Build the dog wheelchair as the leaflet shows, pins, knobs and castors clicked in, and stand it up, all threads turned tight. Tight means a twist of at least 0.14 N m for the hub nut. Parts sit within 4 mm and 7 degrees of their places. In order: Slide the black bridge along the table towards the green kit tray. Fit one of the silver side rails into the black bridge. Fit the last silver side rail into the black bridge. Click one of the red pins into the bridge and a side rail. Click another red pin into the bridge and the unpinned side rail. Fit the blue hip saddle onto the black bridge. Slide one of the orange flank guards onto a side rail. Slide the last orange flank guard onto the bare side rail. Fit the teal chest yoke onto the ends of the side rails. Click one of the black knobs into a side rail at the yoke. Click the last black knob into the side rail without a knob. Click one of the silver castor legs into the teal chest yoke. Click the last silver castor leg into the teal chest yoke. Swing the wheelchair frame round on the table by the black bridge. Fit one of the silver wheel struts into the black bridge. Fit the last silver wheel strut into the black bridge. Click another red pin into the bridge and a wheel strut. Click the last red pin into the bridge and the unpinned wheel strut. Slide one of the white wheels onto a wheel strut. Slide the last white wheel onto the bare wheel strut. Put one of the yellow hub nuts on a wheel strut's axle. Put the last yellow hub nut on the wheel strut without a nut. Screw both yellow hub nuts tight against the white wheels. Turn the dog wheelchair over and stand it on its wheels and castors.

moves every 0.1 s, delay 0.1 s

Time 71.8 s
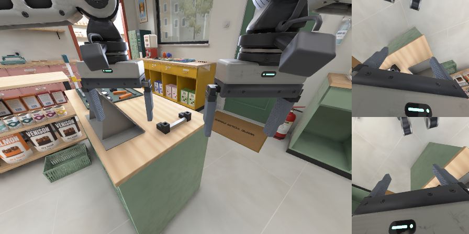C530 R531536299500600500400500500110e599494277 L470538315500600500400500500110e407494281 E500530

hold
R500497500 L500497500
R500490500e500491500 L500490500e500491500
R500482500e500482500 L500482500e500482500
R500478500e500478500 L500478500e500478500
R500480500e500479500 L500480500e500479500
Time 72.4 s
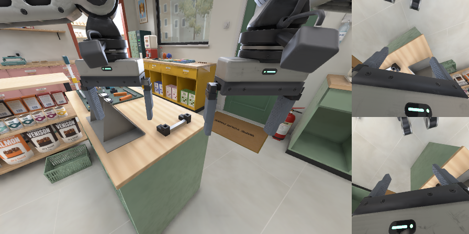C530 R531536299500600500400500500110e599495277 L470537315500600500400500500110e407495281 E500530

R500484500e500482500 L500484500e500482500
Re500490500 Le500490500
L500499500
hold
R500499500
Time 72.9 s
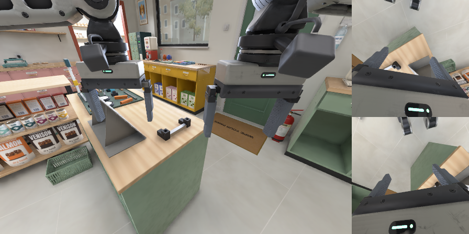C530 R531537299500600500400500500110e599494277 L470538315500600500400500500110e407494280 E500530

hold
hold
B500500494
B500500484
B500500472
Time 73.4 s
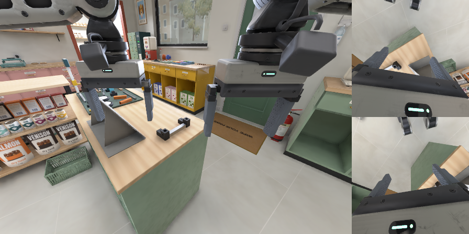C530 R531536299500600500400500500110e599494277 L470538315500600500400500500110e407494280 E500530

R501500500 L501500500 B500500461
B500500451
B500500442
L501500500 B500500434
B500500428
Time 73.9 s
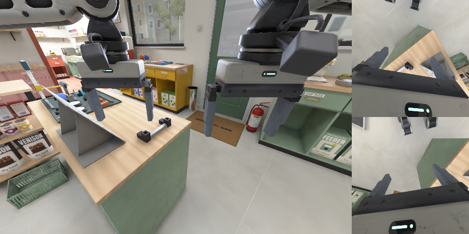C530 R531536299500600500400500500110e598494279 L470538315500600500400500500110e406494278 E500530

B500500424
B500500422
B500500421
R501500499 B500500422
B500500425
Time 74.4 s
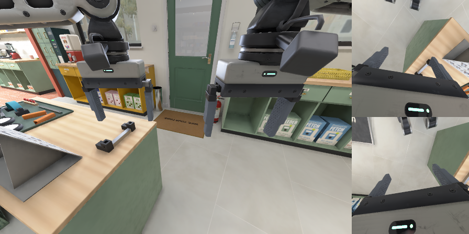C530 R531536299500600500400500500110e597494279 L470538315500600500400500500110e406494278 E500530

R500500500 B500500429
B500500435
B500500443
B500500453
B500500463
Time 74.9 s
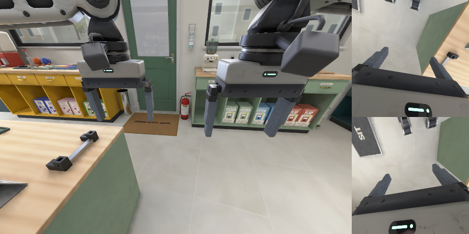C530 R531536298500600500400500500110e598494278 L470538315500600500400500500110e407494279 E500530

R499500500 L499500500 B500500474
B500500486
B501500495
L499500500 B505500500
B512500501
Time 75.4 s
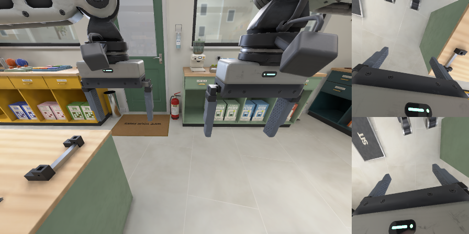C530 R531536298500600500400500500110e599494277 L470538315500600500400500500110e408494281 E500530

R500500501 B519500500
B525500499
B531500500
B538500500
B544500500
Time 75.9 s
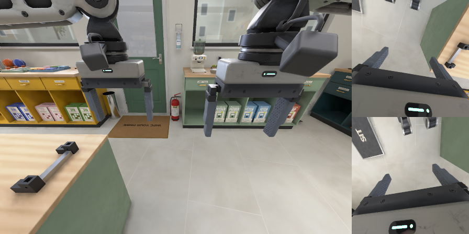C530 R531536299500600500400500500110e599494277 L470538315500600500400500500110e407494281 E500530

B548500499
B553500500
B557500500
B561500500
B565500499
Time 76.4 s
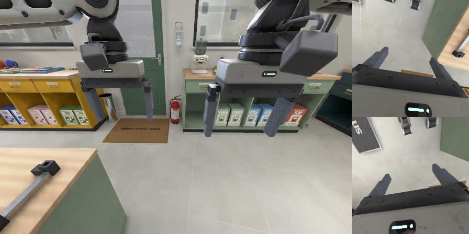C530 R531536298500600500400500500110e599494273 L470538315500600500400500500110e407494277 E500530

B568500500
B570500500
B572500500
B573500499
B574500500
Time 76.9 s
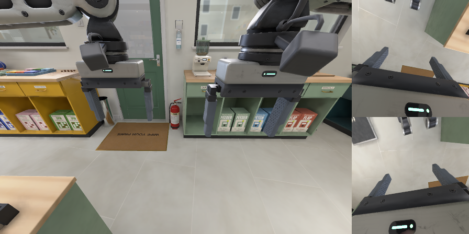C530 R531536299500600500400500500110e599494273 L470538315500600500400500500110e407494277 E500530

B574500500
B573500500
B571500499
B570500500
B567500500
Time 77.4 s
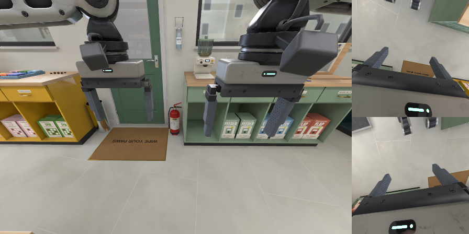C530 R531536298500600500400500500110e599494277 L470538315500600500400500500110e407494280 E500530

B564500500
B561500499
B557500500
B552500500
B547500500
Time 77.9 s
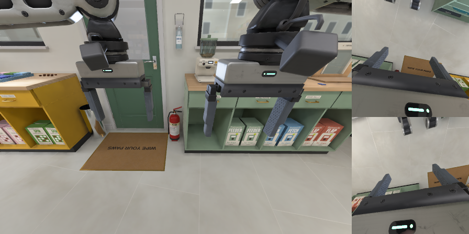C530 R531536298500600500400500500110e599494274 L470538315500600500400500500110e407494278 E500530

B542500500
B536500500
B530500500
B524500500
B518500500
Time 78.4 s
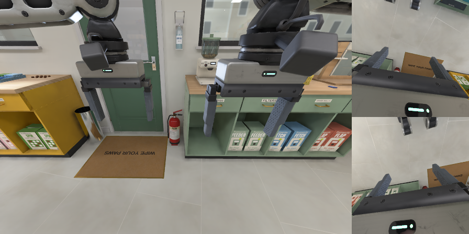C530 R531536298500600500400500500110e599494275 L470538315500600500400500500110e407494279 E500530

B511500500
hold
B503500503
B506500509
B511500517
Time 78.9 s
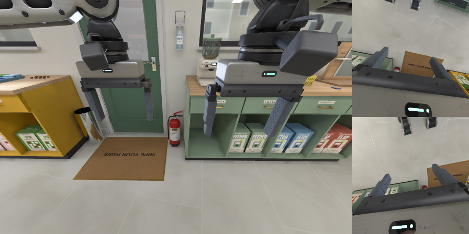C530 R531536299500600500400500500110e599494276 L470538315500600500400500500110e408494281 E500530

B515500524
R499500501 L499500500 B520500530
B524501537
B528501543
R499500500 B532502549
